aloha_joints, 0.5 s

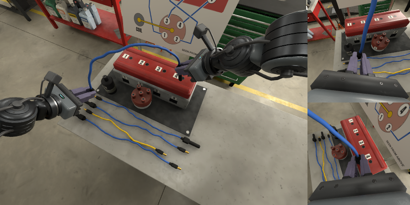R joints 131 55 -118 126 -49 -3 -59, 516 -162 259, 55 36 -75, 63 -77 10, 15. L joints 116 69 -113 132 -37 -11 -88, 502 173 217, 59 -50 -63, -76 -61 -23, 14. Torso joints 404. Base. Head -10 64. Camera 221 -11 636, 43 -8 -90, -17 -98 0
[2.029, 1.211, -1.978, 2.297, -0.653, -0.187, -1.540, 0.15, 2.292, 0.959, -2.056, 2.205, -0.862, -0.058, -1.023, 0.16, 0.404, 0.000, 0.000, 0.000, -0.175, 1.116]

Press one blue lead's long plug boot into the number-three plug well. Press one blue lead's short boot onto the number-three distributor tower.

[1.998, 0.903, -1.948, 2.342, -0.718, -0.500, -0.952, 0.00, 2.243, 0.860, -2.070, 2.230, -0.855, -0.369, -0.639, 0.00, 0.404, 0.000, 0.000, 0.000, -0.177, 1.116]
